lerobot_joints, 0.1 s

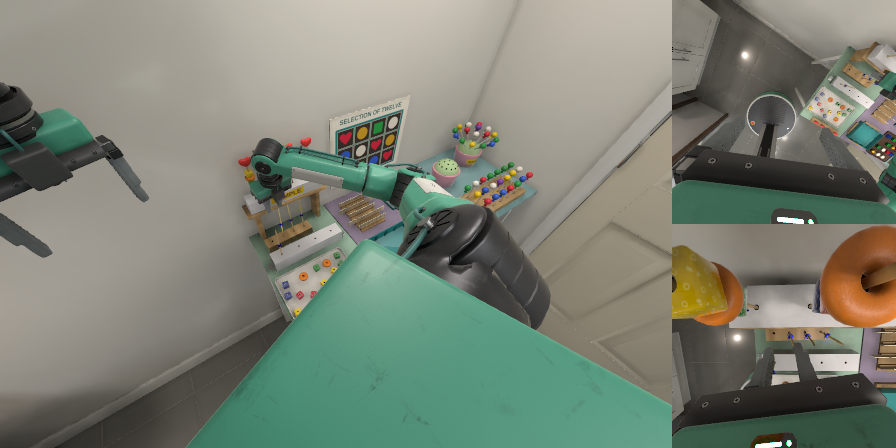R joints 36 53 -36 98 54 -90 40, 608 -414 200, 20 -4 -98, -20 -98 0, 30. L joints 111 11 -86 94 -69 96 -95, 498 -58 526, 0 0 -100, 0 -100 0, 110. Torso joints 767. Camera 102 -65 775, 39 -53 -75, -80 -59 0
{"right_j1.pos": 36.3, "right_j2.pos": 53.0, "right_j3.pos": -36.4, "right_j4.pos": 98.4, "right_j5.pos": 54.0, "right_j6.pos": -90.2, "right_j7.pos": 39.6, "right_grip.pos": 27, "left_j1.pos": 110.9, "left_j2.pos": 11.1, "left_j3.pos": -86.0, "left_j4.pos": 93.9, "left_j5.pos": -69.0, "left_j6.pos": 96.3, "left_j7.pos": -95.3, "left_grip.pos": 100, "t1.pos": 766.5}

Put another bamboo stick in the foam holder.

{"right_j1.pos": 36.6, "right_j2.pos": 52.4, "right_j3.pos": -35.6, "right_j4.pos": 96.7, "right_j5.pos": 52.3, "right_j6.pos": -91.4, "right_j7.pos": 45.7, "right_grip.pos": 27, "left_j1.pos": 110.9, "left_j2.pos": 11.2, "left_j3.pos": -86.0, "left_j4.pos": 93.9, "left_j5.pos": -69.0, "left_j6.pos": 96.3, "left_j7.pos": -95.3, "left_grip.pos": 100, "t1.pos": 766.6}
